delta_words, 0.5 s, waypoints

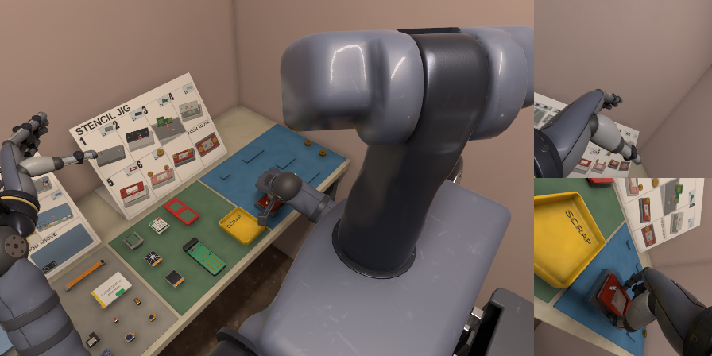R 27 792 732, 33 86 39, -76 0 65, 32, tips 15 15 125, 15 79 125, 6 45 62, -10 42 56, -22 42 51. L -355 383 492, 49 9 87, 82 29 -49, 96, tips 15 12 123, 21 -106 124, 4 -106 125, -13 -107 122, -28 -104 102. Base. Camera 824, 0 70 71, 100 0 0

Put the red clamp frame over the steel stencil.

R right 0 tipaway 0 open 8t500494500i500506500m500500500r500499500l500500500 L right 0 B500500500
